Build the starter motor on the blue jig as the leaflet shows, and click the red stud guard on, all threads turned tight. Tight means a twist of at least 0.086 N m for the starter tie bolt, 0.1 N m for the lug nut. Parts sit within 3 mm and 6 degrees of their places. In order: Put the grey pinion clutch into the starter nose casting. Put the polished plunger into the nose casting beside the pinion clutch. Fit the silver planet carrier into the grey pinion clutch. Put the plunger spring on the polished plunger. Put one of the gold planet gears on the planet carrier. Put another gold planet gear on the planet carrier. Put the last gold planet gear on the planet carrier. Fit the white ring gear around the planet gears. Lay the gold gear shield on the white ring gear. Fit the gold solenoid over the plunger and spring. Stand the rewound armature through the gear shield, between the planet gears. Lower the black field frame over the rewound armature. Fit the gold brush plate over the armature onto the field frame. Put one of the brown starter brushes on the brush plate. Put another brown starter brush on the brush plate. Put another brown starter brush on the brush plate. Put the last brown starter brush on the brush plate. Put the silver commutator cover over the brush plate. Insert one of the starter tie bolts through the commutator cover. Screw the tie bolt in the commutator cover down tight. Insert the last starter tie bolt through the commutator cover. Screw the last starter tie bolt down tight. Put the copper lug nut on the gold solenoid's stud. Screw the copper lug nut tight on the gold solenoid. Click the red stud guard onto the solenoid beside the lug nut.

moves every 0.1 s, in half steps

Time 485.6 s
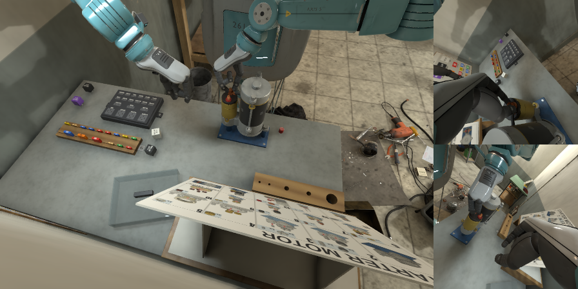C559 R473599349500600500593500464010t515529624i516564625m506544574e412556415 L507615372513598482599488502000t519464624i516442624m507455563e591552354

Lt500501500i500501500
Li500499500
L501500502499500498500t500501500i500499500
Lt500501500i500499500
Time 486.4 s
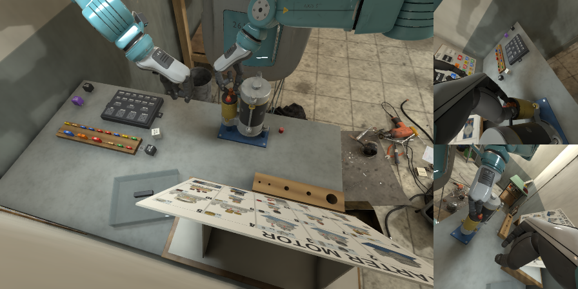C559 R473599349500600500593500464010t515529624i516564625m506544574e412556415 L507615372513597482598490519004t519467624i516439624m507455563e590551354

Re500500500 L500500500486410516500
L500500500483396520500
L498498501482390522500i500501500
L499500503483400520500t497498499i500497501m499501511
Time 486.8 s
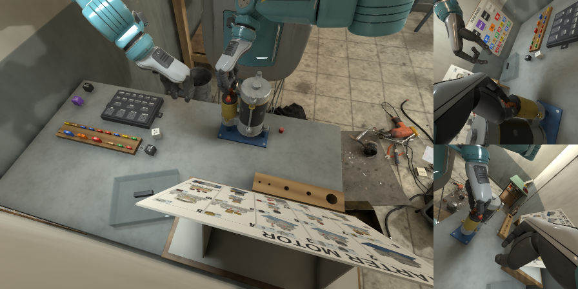C559 R473599350500600500593500464010t515529624i516564625m506544574e412556415 L507615372514597481561507579005t519467624i516438624m507455563e574550356

L498500501486418516500t497494498i500501500m499501509e410502526
L500500500491446509500t497503501i499498502m499500510
L500500500496474504500t498505501i499499501m500500504
Lt499506501m500500502
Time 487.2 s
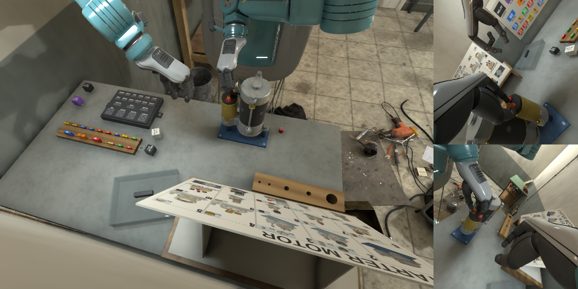C559 R473599350500600500593500464010t515529624i516564625m506544574e412555415 L507615372514597480531515594007t515468624i515436625m506457574e561551360

Lt500503500
Lt500501500
L500500500500500500500t500499500
L500500500498492501500
L500498500498486501500t500497500i500502500e487514502
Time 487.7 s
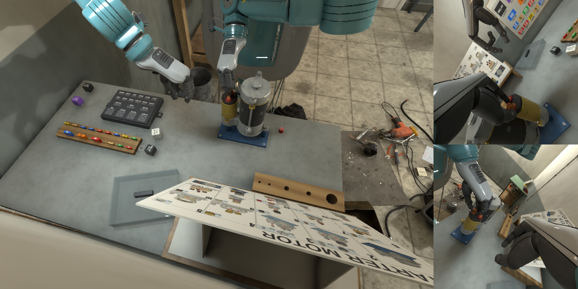C559 R473599349500600500593500464010t515529624i516564625m506544574e412555415 L507615372514597480531515594009t515471624i515436625m506457574e560551360

L500500500498490501500t500495500i500504500
L500500500t500495500
Lt500495500i501505500
Lt500501500i501505500
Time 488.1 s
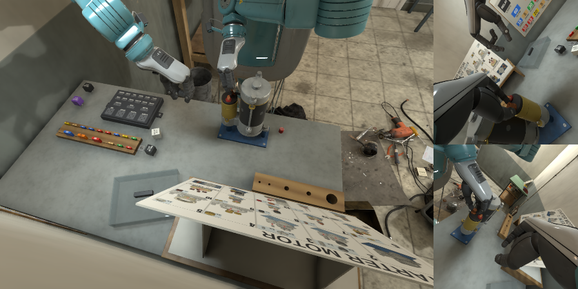C559 R473599349500600500593500464010t515529624i516564625m506544574e412555415 L507615372515597480525516595003t515467625i515440625m506457574e559553360

L500500500t501494498i501506498
Lt502480492i503519492m500500498
Lt504468485i506529484m500500497
Lt504466484i506531483m500500497
L500500500502506499500m500500497
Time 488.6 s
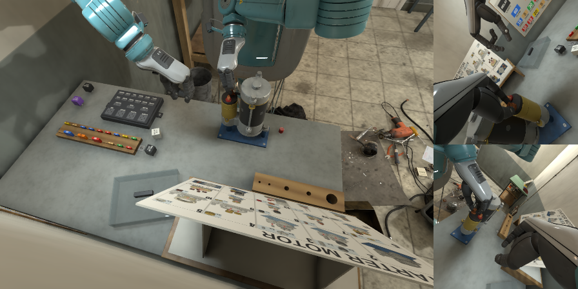C559 R473599349500600500593500464010t515529624i516564625m506544574e412555415 L507615372515597480525516595000t515464624i516442625m506456571e559553360

L500498500504514498500m500500497
L500498500504526496500i506531483m500500497e524482495
L500500500505538493500m500500497
L500500500507546492500
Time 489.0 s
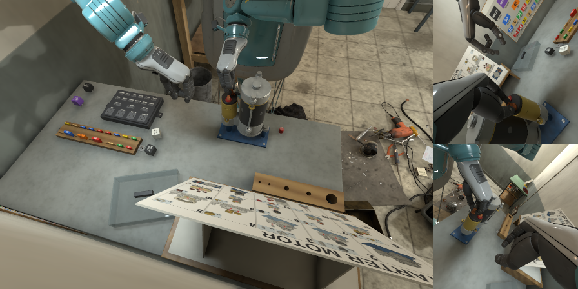C559 R473599349500600500593500464010t515529624i516564625m506544574e412555415 L507615372515597480538513592000t515464624i516442625m506456568e564551359

L500500500507548492500m500500497e552484487
L500500500507548492500
L500500500507546492500m500500497
L498500501504530496500
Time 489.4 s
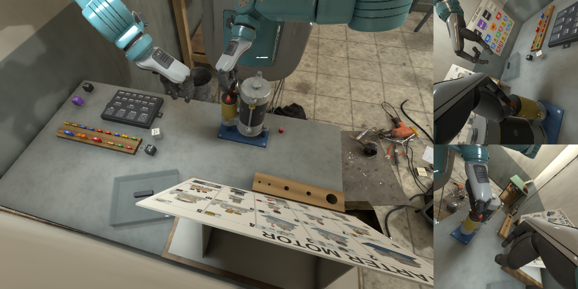C559 R473599349500600500593500464010t515529624i516564625m506544574e412555415 L507615372514597480570505572000t518463624i516442625m506456565e574548357

hold
L499500503t500468484m500499498
hold
hold
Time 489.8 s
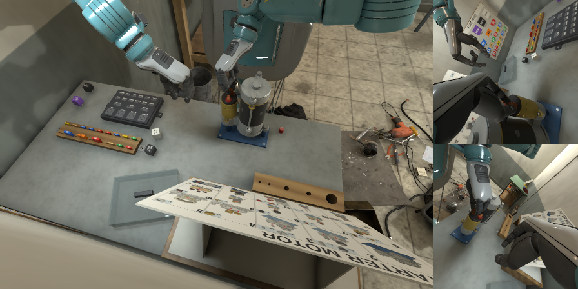C559 R473599349500600500593500464010t515529624i516564625m506544574e412555415 L507615372513597480573504568000t519463624i516442625m506455563e576548356

hold
hold
L498500501504520496500t499468484
L498500501507540492500
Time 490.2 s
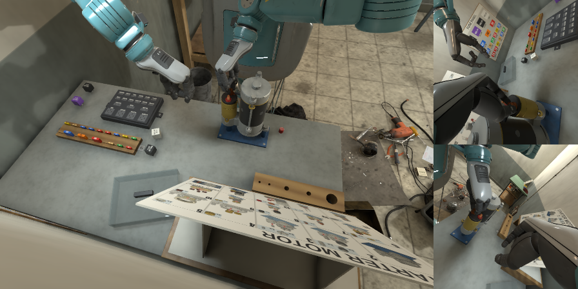C559 R473599349500600500593500464010t515529624i516564625m506544574e412555415 L507615372513597480574504567000t519463624i516442625m506455562e577549356

L501500502508548489500
L499500503507546492500
L499500503506530495500
L499500503504514498500t497468484i507532482
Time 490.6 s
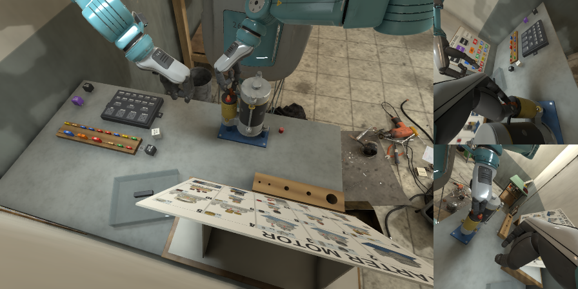C559 R473599349500600500593500464010t515529624i516564625m506544574e412555415 L507615372513597480591496540000t520463624i516442625m506455562e585549355

hold
hold
hold
Lt495468484
hold
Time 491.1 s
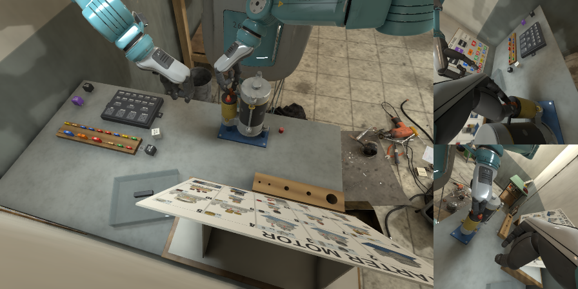C559 R473599349500600500593500464010t515529624i516564625m506544574e412555415 L507615372513597481593495537000t520463624i516442625m506455562e586549355

hold
L499500503503516496500e510490502
L499500503505534493500
L501500502506542490500
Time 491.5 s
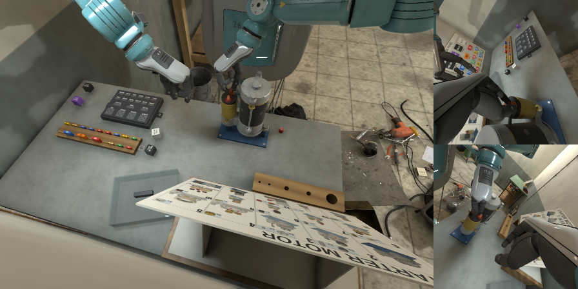C559 R473599349500600500593500464010t515529624i516564625m506544574e412555415 L507615372513597481596493527000t520463624i516442625m506455562e588548355

L501500502507540492500t494468484
L500500504506526495500
L500500504503512496500
Lt492468483
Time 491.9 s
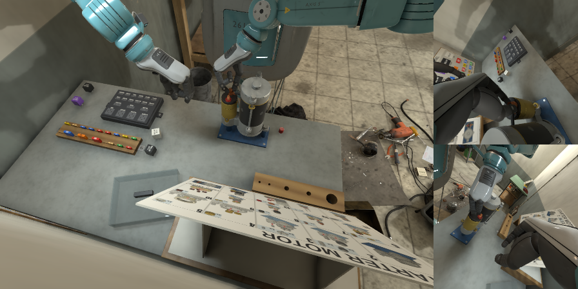C559 R473599349500600500593500464010t515529624i516564625m506544574e412555415 L507615371513597481599489508000t521463624i516442625m506455562e590548355

hold
L502500504
hold
Lt491468484i507533481
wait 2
L500500500500500500500
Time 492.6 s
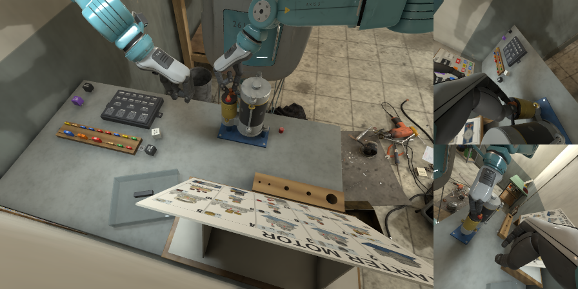C559 R473599349500600500593500464010t515529624i516564625m506544574e412555415 L507615371513597481599489508000t521463624i516442625m506455562e590548355

Lt490468483
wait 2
Lt495480492i504521490
Lt499496499i501504499
Lt500501500i500499500
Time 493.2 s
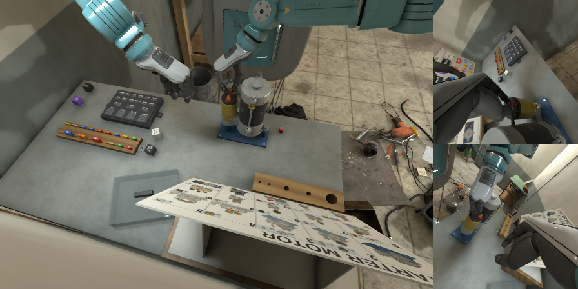C559 R473599349500600500593500464010t515529624i516564625m506544574e412555415 L507615371512597481599489508001t522464624i516442625m506455562e591548355

Lt499501500i500499500
L501500502t499502500i500498500
Lt499502500i500498500
Lt497506500i500496500m500501503
